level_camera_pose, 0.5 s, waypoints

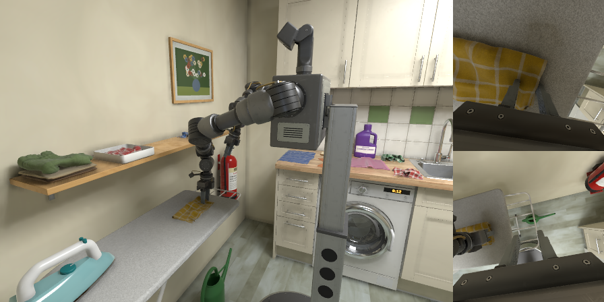R 1 351 1399, -32 94 11, 43 4 90, 36. L -121 559 1208, -7 100 1, 43 2 90, 35. Base. Camera 1451, 0 23 97, 100 1 0
R500588600468594511543504590036 L470640552493600501543502590035 B500500500

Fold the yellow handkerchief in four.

L469640551493600501543502590024
